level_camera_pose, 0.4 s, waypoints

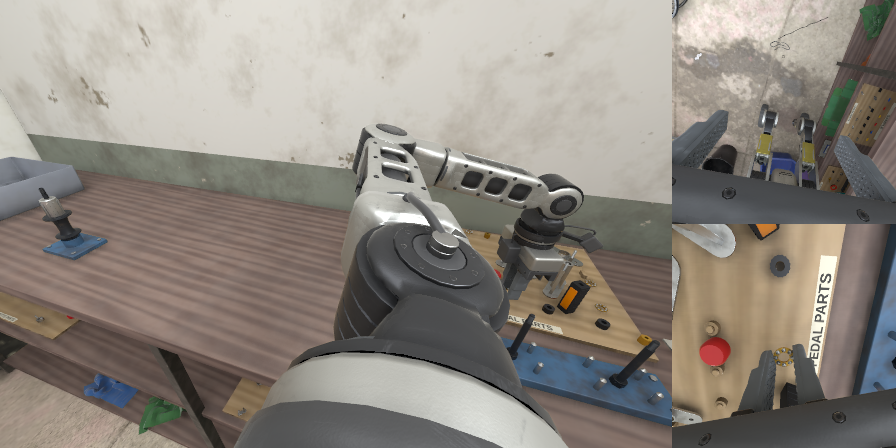R 357 402 402, 0 100 0, -6 0 -100, 19. L -426 98 -83, 0 100 0, 27 0 96, 110. Base. Head -74 32. Camera 455, 0 52 85, 100 0 0
R589601351500600500494500400019 L394524229500600500527500596110 B500500500 E500500

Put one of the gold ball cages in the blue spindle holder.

R576574322500600500490500401009 L393524229 E501500
